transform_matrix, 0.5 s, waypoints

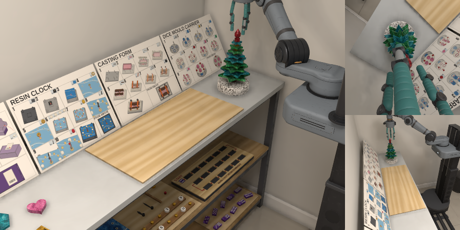R 603 -264 324, 0 0 -100, 15 99 0, 62. Base. Camera -409 1508 1075, 53 -67 -52, -78 -63 1
matrix: -0.988 0.153 0.001 0.603 0.153 0.988 0.002 -0.264 -0.001 0.002 -1.000 0.324; gripper: 0.062
base: 0.000 0.000 0.000

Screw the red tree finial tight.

matrix: -0.988 0.152 -0.002 0.515 0.152 0.988 0.002 -0.223 0.002 0.002 -1.000 0.362
